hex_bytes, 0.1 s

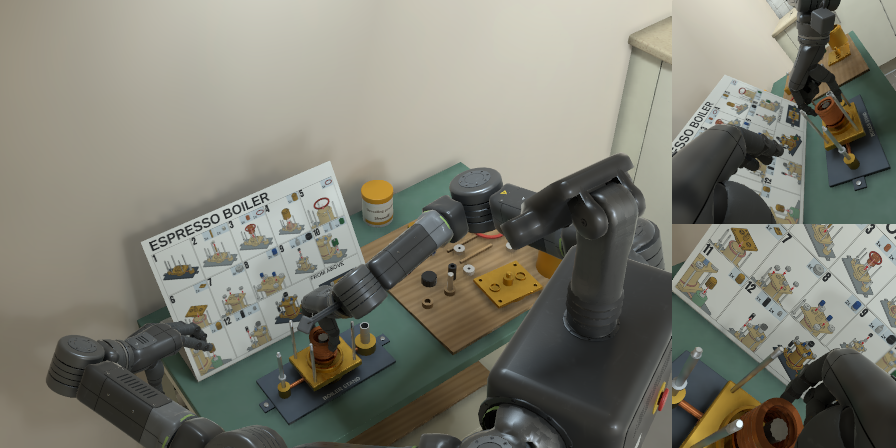R -93 1172 1008, 0 100 0, -61 -1 79, 29, tips 15 17 124, 16 76 126, 6 45 63, -10 42 56, -22 42 51. L -319 1073 857, 19 96 21, -61 28 -74, 96, tips 15 12 123, 21 -106 124, 4 -106 125, -13 -107 122, -28 -104 102. Base. Camera 1281, -4 66 75, 100 6 0

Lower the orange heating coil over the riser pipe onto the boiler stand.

8017F8815800800800DBB8008008008008008008008008007F980E7FA800800800800800800800800800000800800800800800800800800800800800800800800800800800800
